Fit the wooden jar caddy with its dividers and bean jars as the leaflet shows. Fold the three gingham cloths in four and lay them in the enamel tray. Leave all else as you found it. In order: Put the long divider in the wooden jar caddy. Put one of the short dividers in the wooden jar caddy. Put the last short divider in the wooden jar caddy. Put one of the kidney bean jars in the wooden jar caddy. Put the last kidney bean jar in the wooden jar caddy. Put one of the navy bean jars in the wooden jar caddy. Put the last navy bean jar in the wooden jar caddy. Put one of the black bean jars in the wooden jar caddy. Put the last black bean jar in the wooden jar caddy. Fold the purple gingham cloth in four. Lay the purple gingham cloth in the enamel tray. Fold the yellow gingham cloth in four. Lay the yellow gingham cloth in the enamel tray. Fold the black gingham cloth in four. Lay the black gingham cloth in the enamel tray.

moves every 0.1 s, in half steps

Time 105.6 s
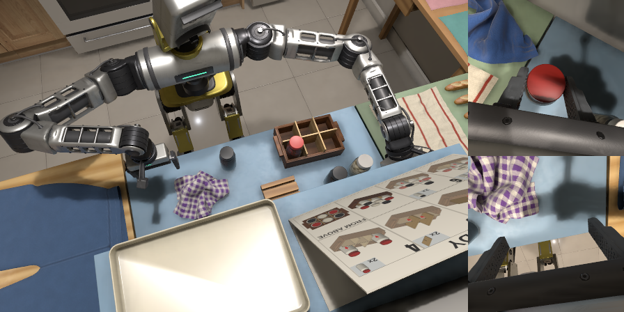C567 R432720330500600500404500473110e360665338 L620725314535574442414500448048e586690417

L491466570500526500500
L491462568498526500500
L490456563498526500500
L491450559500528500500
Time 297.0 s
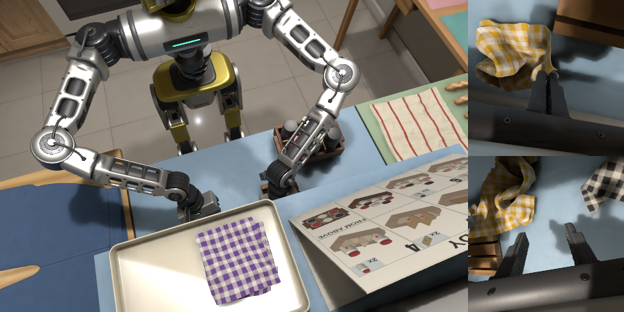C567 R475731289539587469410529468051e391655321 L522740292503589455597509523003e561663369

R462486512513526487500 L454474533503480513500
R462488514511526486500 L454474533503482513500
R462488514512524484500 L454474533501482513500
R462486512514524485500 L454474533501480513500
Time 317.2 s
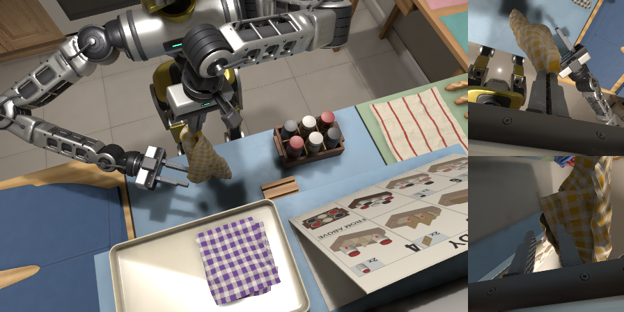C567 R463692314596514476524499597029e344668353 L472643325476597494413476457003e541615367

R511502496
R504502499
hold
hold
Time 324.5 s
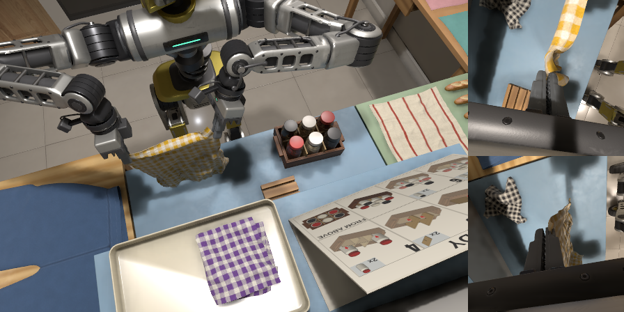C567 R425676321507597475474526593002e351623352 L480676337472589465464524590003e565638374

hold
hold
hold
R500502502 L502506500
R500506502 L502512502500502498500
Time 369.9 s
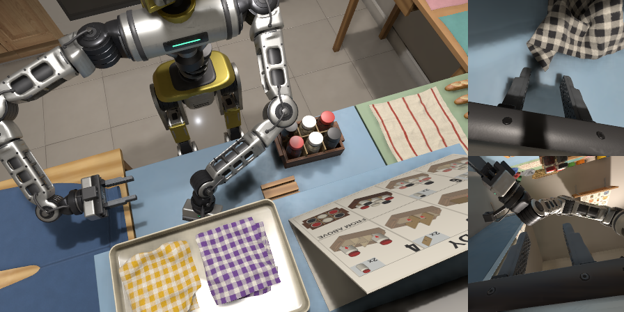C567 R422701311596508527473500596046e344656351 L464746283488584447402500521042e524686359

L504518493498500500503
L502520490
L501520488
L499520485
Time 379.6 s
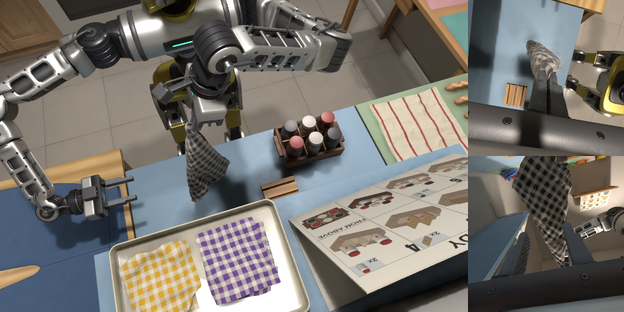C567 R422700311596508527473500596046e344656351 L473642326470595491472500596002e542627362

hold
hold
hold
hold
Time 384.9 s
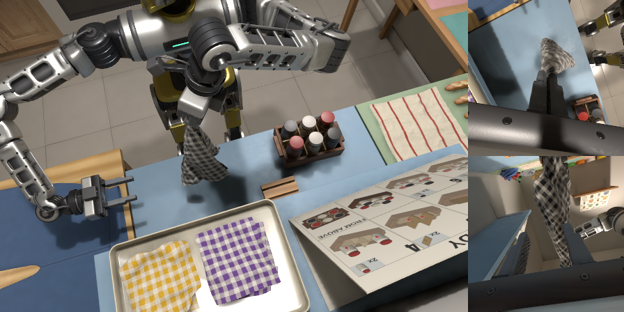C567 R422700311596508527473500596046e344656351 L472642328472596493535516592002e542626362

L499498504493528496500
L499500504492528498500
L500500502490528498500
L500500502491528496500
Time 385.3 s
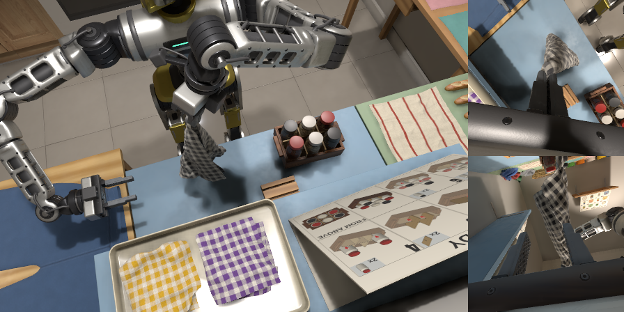C567 R422701311596508527473500596046e344656351 L472642329473596493555521581002e542625362

L499500504493530496500
L499500504493530496500e501492504
L500500502493530496500e504482511
L500498502493528496500
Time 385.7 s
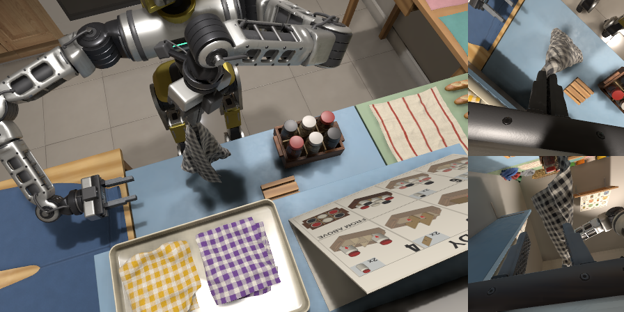C567 R422701311596508527473500596046e344657351 L472642329474596494572524565002e542624363

L500500502493528496500
L500500502492530498500
L500500502492530498500
L500500502493530496500e498498500
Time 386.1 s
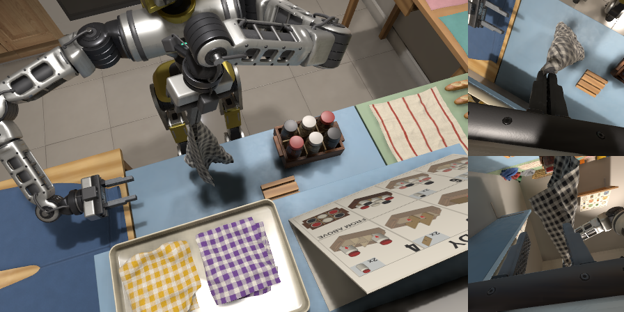C567 R422700311596508527473500596046e344657351 L472642330475597494585525545002e541625362

L498500502493530496500e499490504
L500500502493528496500e502486509
L500500502493528496500
L500500502494530499500
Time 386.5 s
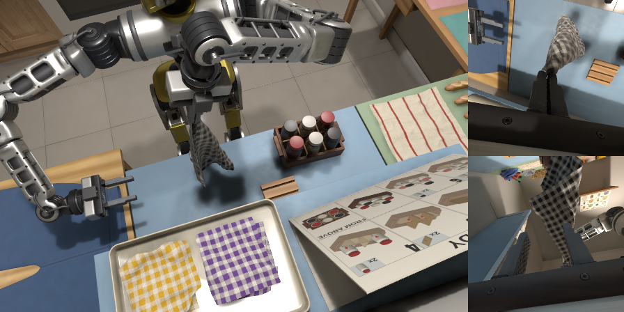C567 R422701311596508527473500596046e344657351 L471642330476597494594525523002e541623363

R500500500 L500500500494530499500
L500500500493530496500e498498500
L500500502493530496500e499488504
L500500502495528497500e502484509
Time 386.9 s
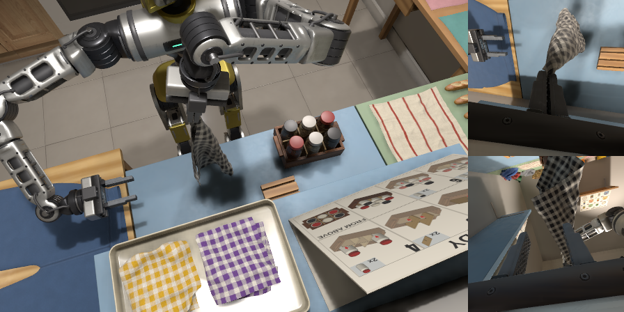C567 R422700311596508527473500596046e344656351 L471642330477597494597523499002e541622363

L500500500494528499500
L500500498492530498500
L500500500493530496500
L500500500495530497500
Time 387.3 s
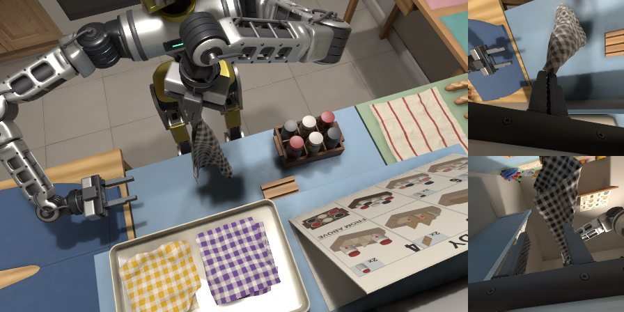C567 R422701311596508527473500596046e344656351 L471642330477597495595521476002e540622363

L500500500495530497500
L500500500493528496500
L500498500493528496500
L500500500492530498500e498500500
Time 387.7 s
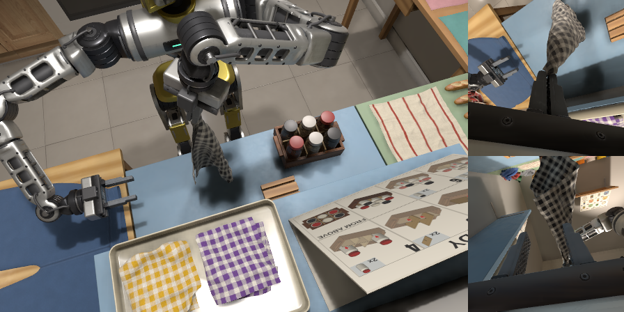C567 R422701311596508527473500596046e344656351 L471642330479598495587517454002e539623362

L500500500494530499500
L500500500495528497500
L500500500495528497500
L500500500495524497500
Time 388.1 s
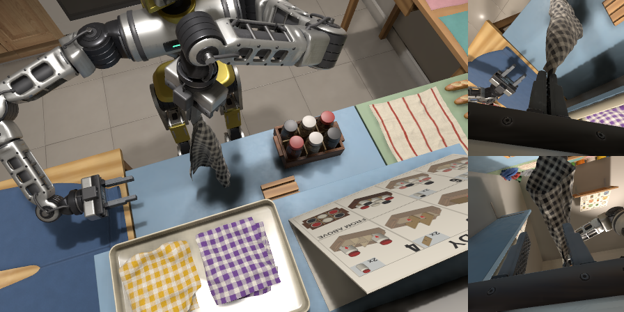C567 R422701311596508527473500596046e344657351 L471642330479598495575513435002e539624361

L500500500494518499500
L500500500496512499500
hold
L500500500500502500500
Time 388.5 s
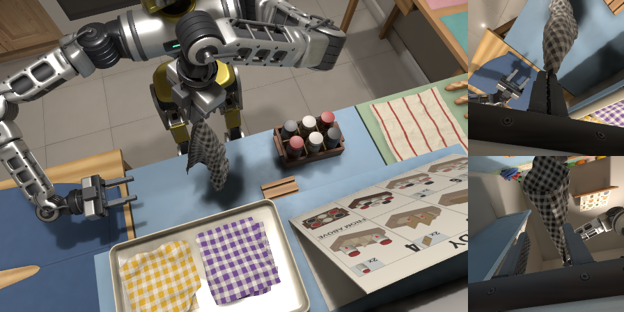C567 R422701311596508527473500596046e344657351 L471642330480598494569510428002e539625361

hold
hold
hold
hold
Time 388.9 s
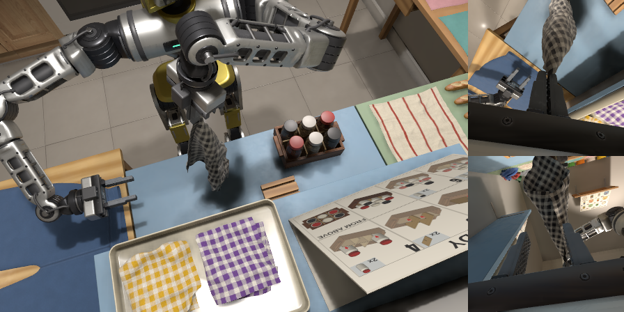C567 R422701311596508527473500596046e344657351 L471642330480598494568510428002e539625361

hold
hold
hold
hold
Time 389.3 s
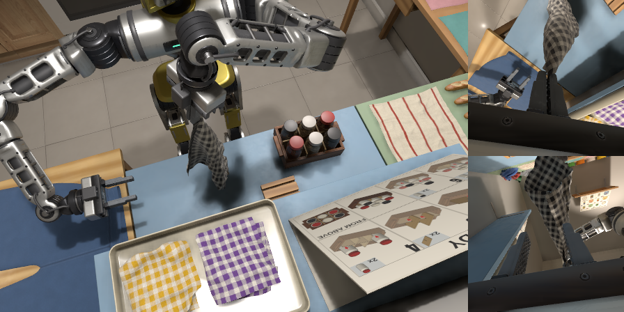C567 R422701311596508527473500596046e344657351 L471642330480598494568510428002e539625361

hold
hold
hold
hold
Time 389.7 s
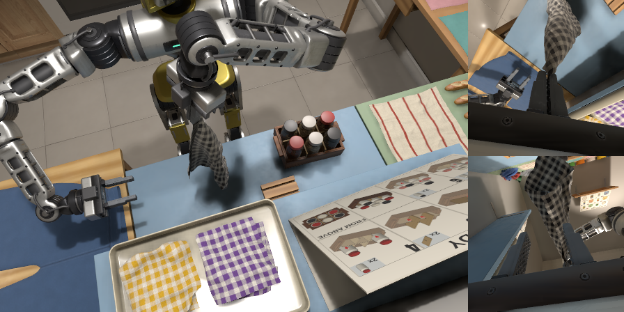C567 R422701311596508527473500596046e344657351 L471642330480598494568510428002e539625361

hold
hold
hold
hold
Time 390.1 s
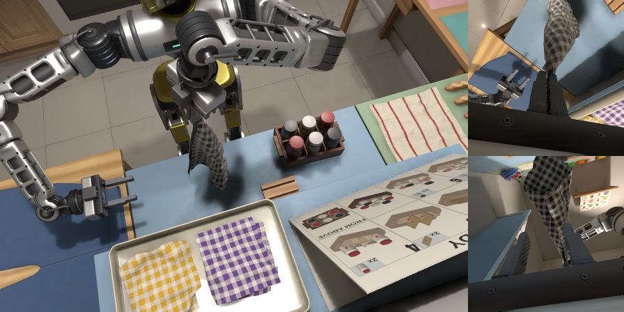C567 R422701311596508527473500596046e344657351 L471642330480598494568510428002e539625361

hold
hold
hold
hold
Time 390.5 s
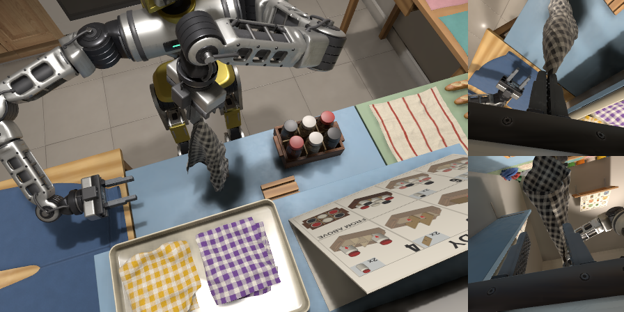C567 R422701311596508527473500596046e344657351 L471642330480598494568510428002e539625361

hold
hold
hold
hold
hold
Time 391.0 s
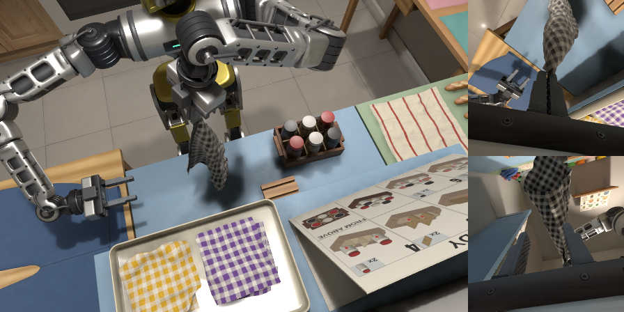C567 R422701311596508527473500596046e344657351 L471642330480598494568510428002e539625361

hold
hold
hold
hold
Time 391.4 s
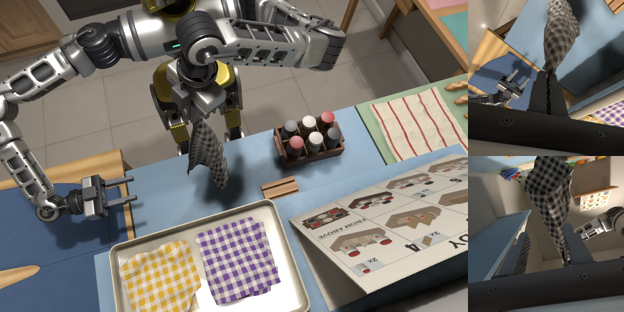C567 R422701311596508527473500596046e344657351 L471642330480598494568510428002e539625361

hold
hold
hold
hold
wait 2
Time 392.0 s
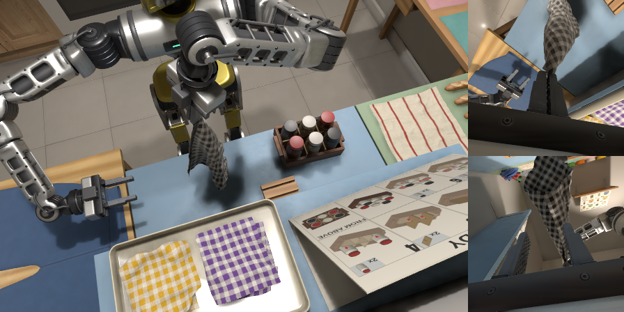C567 R422701311596508527473500596046e344657351 L471642330480598494568510428002e539625361

hold
hold
hold
hold
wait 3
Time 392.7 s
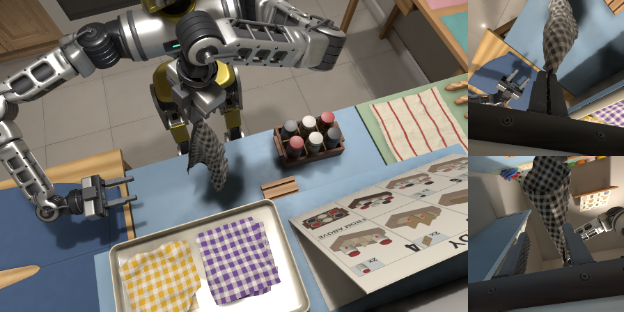C567 R422701311596508527473500596046e344657351 L471642330480598494568510428002e539625361

hold
hold
hold
hold
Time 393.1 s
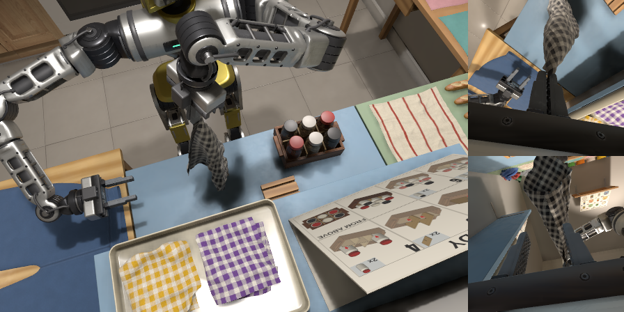C567 R422701311596508527473500596046e344657351 L471642330480598494568510428002e539625361

hold
hold
hold
hold
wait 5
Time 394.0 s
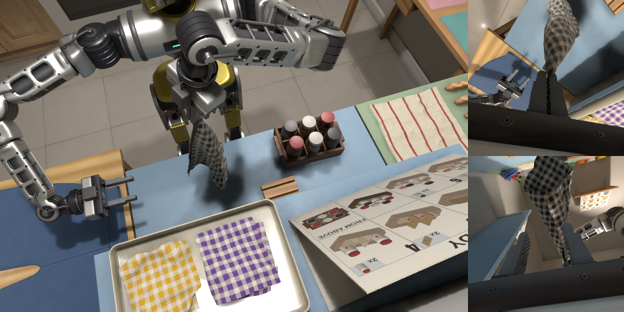C567 R422701311596508527473500596046e344657351 L471642330480598494568510428002e539625361

hold
hold
hold
hold
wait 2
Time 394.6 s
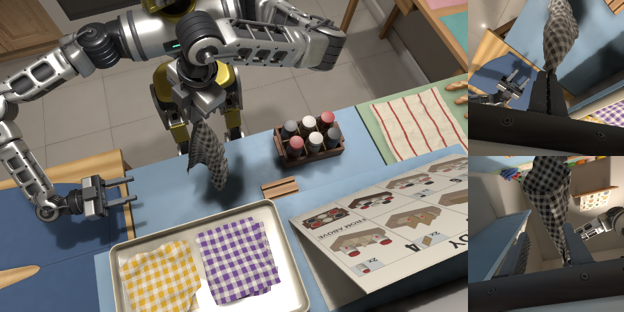C567 R422701311596508527473500596046e344657351 L471642330480598494568510428002e539625361

R508502502500494500497
R518504504500488500496
R527506506500482500500
R535506508500476500500
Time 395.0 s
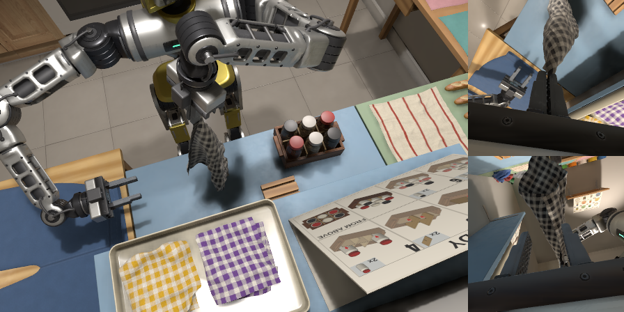C567 R426701312593508535465500594042e347657347 L471642330480598494568510428002e539625361

R541508509500472500500
R545508510500470500495
R545508510500468500500
R545508510500468502500e567504449
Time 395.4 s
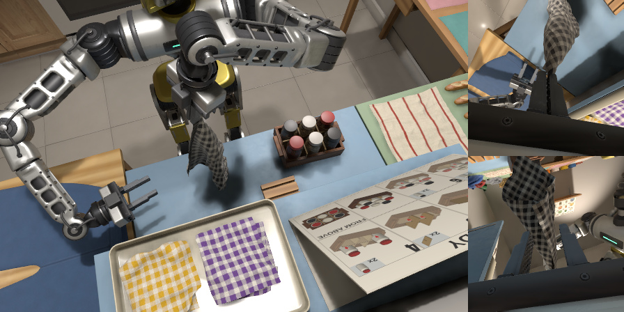C567 R435703314583508556444500583037e359660336 L471642330480598494568510428002e539625361

R545510510500470502500
R543508508500470500496
R543508508500468500500
R543508508500468500500
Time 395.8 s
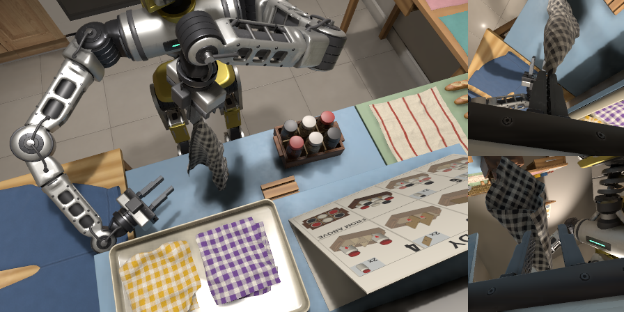C567 R445705316567509574426500567033e375662326 L471642330480598494568510428002e539624361

R539508509500470500500
R535508508500474500497
R528504504500482500500
R518504502500488500500
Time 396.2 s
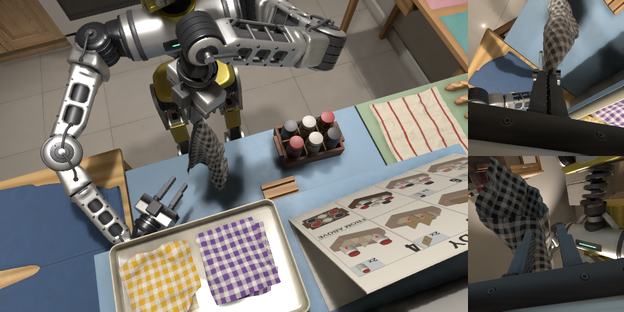C567 R453706317551508586414500551030e390666322 L471642330480598494568510428002e539624361

R508502502
R502500500500498500500
hold
hold
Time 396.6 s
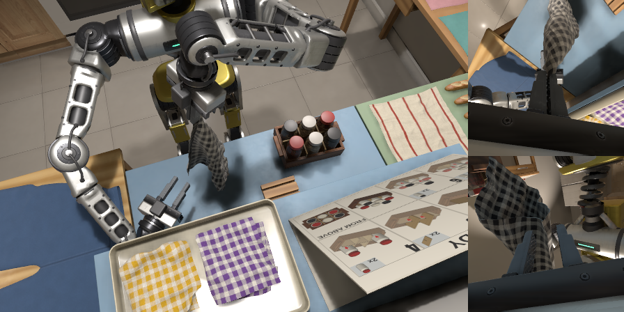C567 R454707317548508587412500548030e392667322 L471642330480598494568510428002e539624361

R503502505
R506502511
R510502519
R513504523500500500497
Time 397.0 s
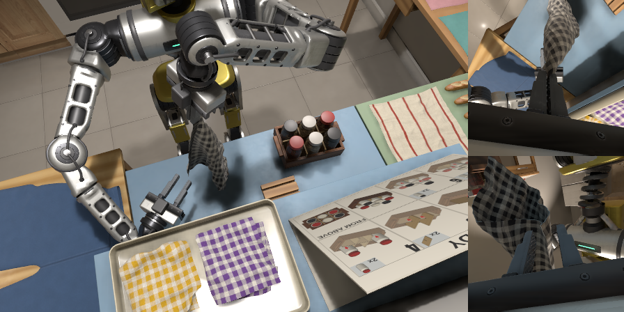C567 R455707320548508587413500548030e391666322 L471642330480598494568510428002e539624361

R515504526e494488501
R513504523
R510502519
R507502514
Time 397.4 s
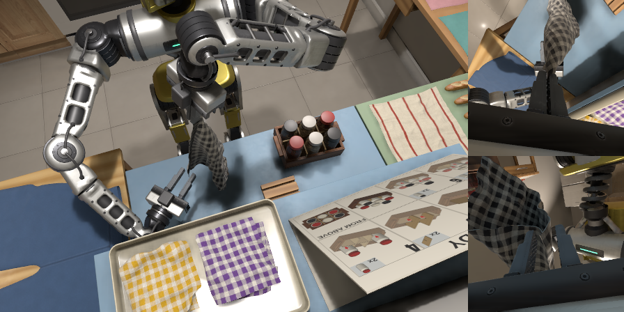C567 R458708325548508587412500548027e390665322 L471642330480598494568510428002e539624361

hold
hold
hold
R500500500500500500486
hold
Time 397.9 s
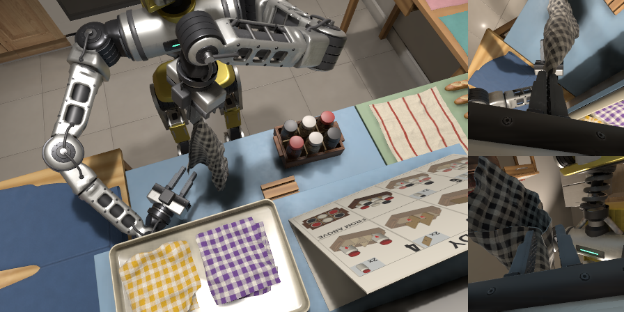C567 R459708326548508587412500548026e390665322 L471642330480598494568510428002e539624361

hold
hold
R500500500500500500487
hold
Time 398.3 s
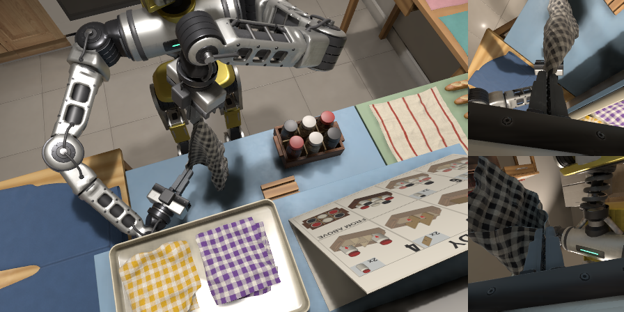C567 R459708326548508587412500548002e390665322 L471642330480598494568510428002e539624361

hold
hold
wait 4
R496498501498502502500 L502500502
R491494502493504505500 L505500505498500498500
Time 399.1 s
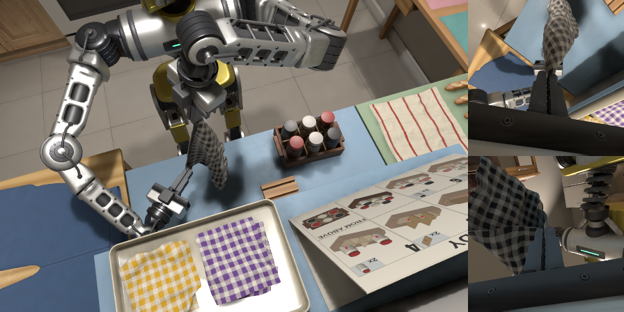C567 R458708326549510587413500549002e389664322 L472642331480598494568510428002e539624361

R485490505490506508500 L508500512
R478486507487508512500 L509500514498500498500
R474482507484512515500 L511502517499500496500
R472480504484512515500 L513502517497502495500
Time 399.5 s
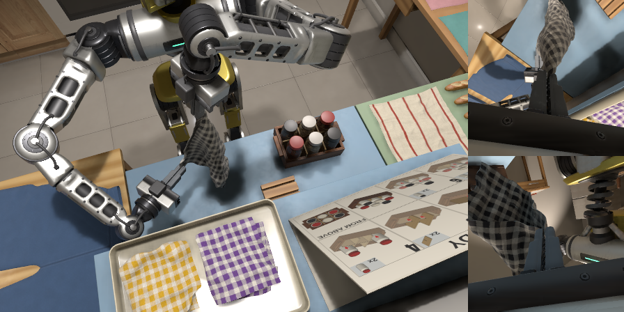C567 R453704327554524581417497556002e379656324 L474642334482598493568507427002e541624362

R472480504484512515500 L513502515497502495500e515488514
R475480503484512517500 L513504513497500495500e517484518
R475480501484512517500e451472528 L514504511497500495500e515486516
R476480499482512515500 L512504511497500495500e513488513
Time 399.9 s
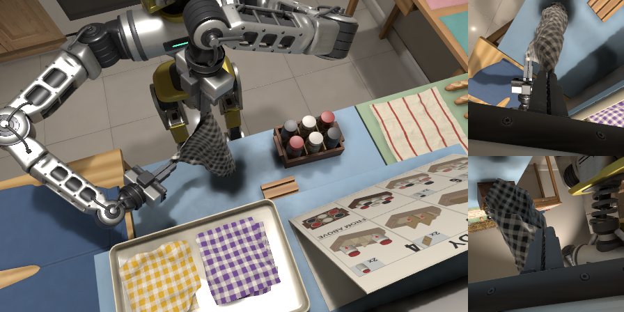C567 R447700328557541571423495564002e367648330 L477643337486599490568503427002e544622365

R476480499482512515500 L510508508497500495500e512494511
R478480499484512515500 L510510508
R480480498484512515500e465482529 L513508507499500496500
R480480498484512517500e465492529 L513510507497500495500
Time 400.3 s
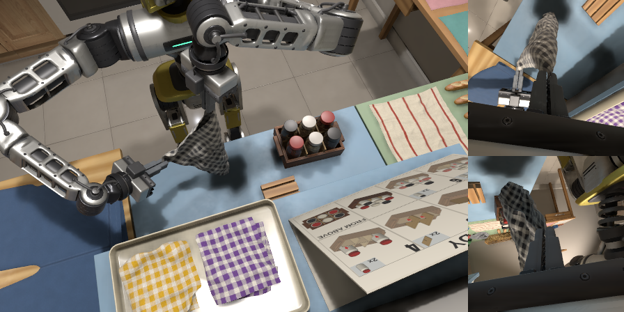C567 R443695327558556560431495572002e358642337 L480645339489599489568499427002e547621367

R478480497484512517500e469486530 L511512506497500495500
R478482497484512515500 L509514504497502495500
R482482496482512515500 L509514504497502495500
R482482496482512517500 L509514504497500495500
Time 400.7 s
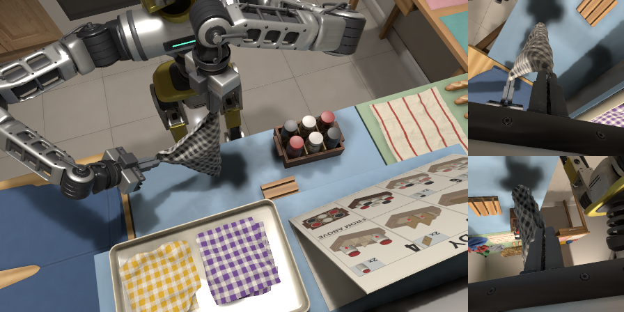C567 R438691327555570546438497579002e352639343 L482648340492599486568495427002e549622368

R482482496484510517500 L509516504497500495500
R483484494484510515500 L508518502497500497500
R483484494484512515500e481504520 L508520500497500497500
R483484494484514515500 L508520502497500495500
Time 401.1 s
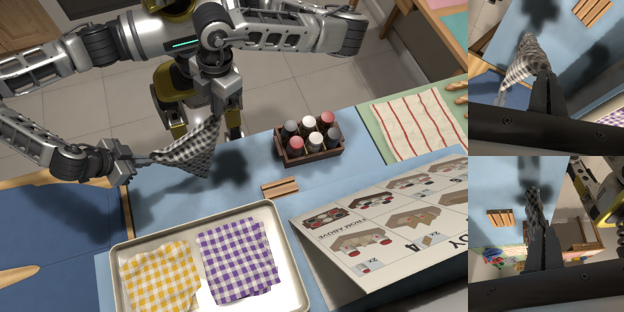C567 R434687326549581531446500584002e348638348 L484652340495599484567491427002e551624368

R485484495484512517500 L508520502497500495500
R485484495482512517500 L506522499497500495500
R487486495482512515500 L506524499497500495500
R487486495484512515500 L506524499497500495500
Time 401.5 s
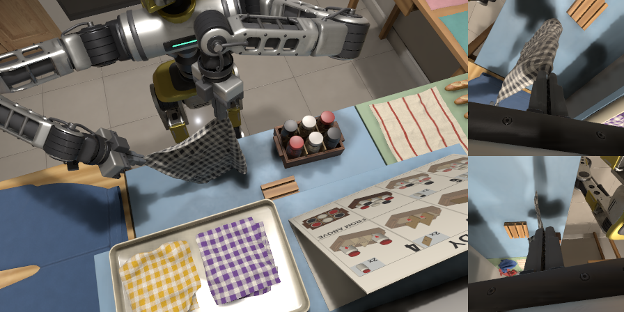C567 R431684324541590516454505589002e346636351 L485657340499598481567487427002e552625368

R487486495484512517500 L504526499
R487488495482512517500 L504526499497500495500
R489488495482512515500 L504528499497502495500
R489486494484512515500 L502528498497502495500
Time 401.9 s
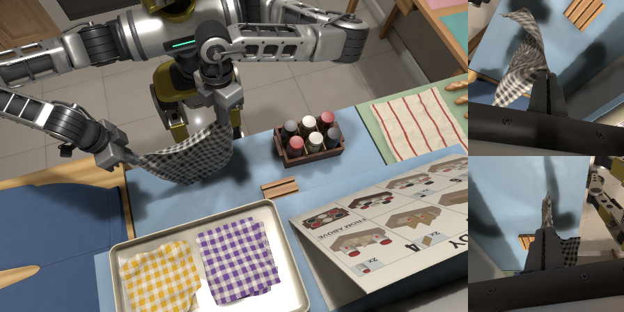C567 R428681323531595500462512592002e345634353 L486664340502598479566483427002e553628368

R489486494484512517500 L504530499497500495500
R489488495484512517500 L503530497497500495500e502506498
R491488496482512515500 L501530496497500497500e502502500
R491488494482512515500 L500530498497500497500e500508498
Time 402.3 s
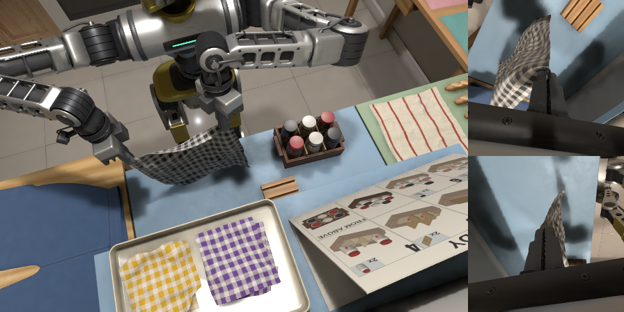C567 R426678322518597485469520593002e347629353 L486670339505597477566479427002e553629367

R493490494484512515500e515470499 L500528498499500496500
R495490495487510513500 L500524498499500496500
R495492497490506510500 L500520498
R496496499492504507500 L500514498498500500500
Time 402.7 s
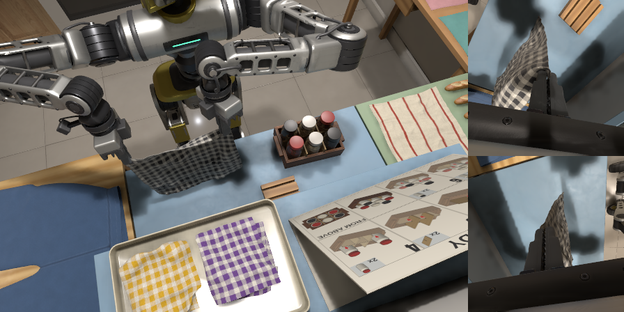C567 R425676321508597475472526593002e350624352 L486676339507597476565477428002e553632366

R498498500 L500506500498500500500
R500498500500502500500
hold
hold
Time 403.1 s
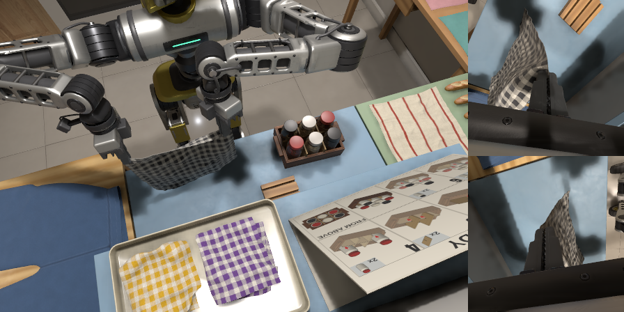C567 R424676321507596475473526593002e350623352 L486676339507597475565477428002e553632366

hold
hold
hold
hold
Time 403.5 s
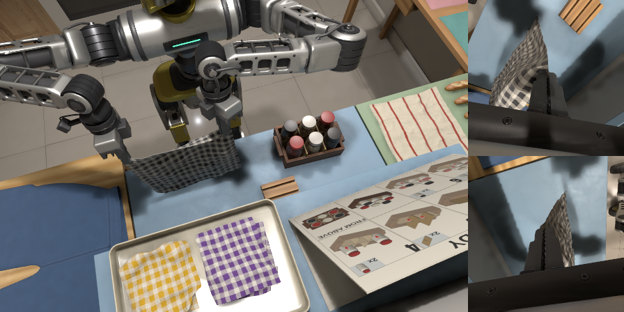C567 R424676321507596475473526593002e350623352 L486676339507597475565477428002e553632366

hold
hold
hold
hold
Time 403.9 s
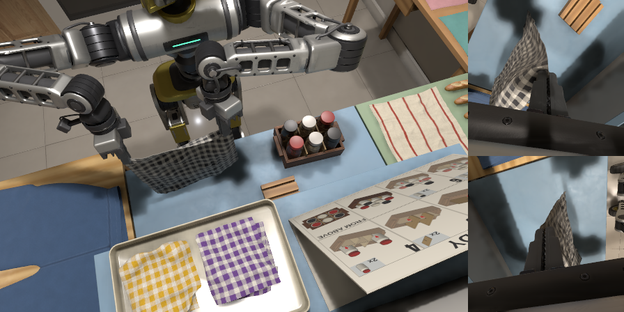C567 R424676321507596475473526593002e350623352 L486676339507597475565477428002e553632366

hold
hold
hold
hold
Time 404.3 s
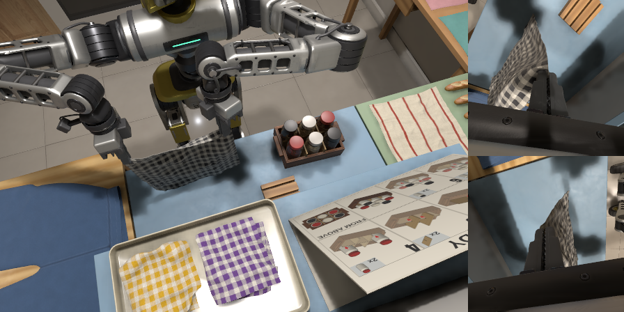C567 R424676321507596475473526593002e350623352 L486676339507597475565477428002e553632366

hold
hold
hold
hold
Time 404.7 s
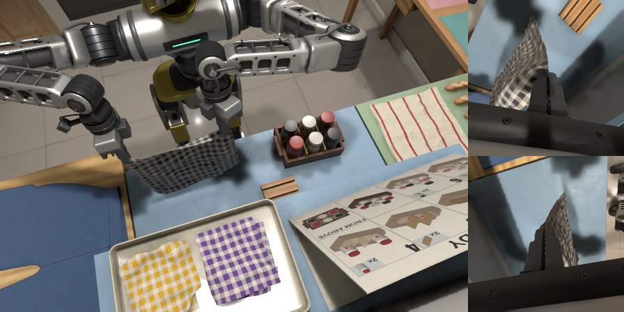C567 R424676321507596475473526593002e350623352 L486676339507597475565477428002e553632366

hold
hold
hold
hold
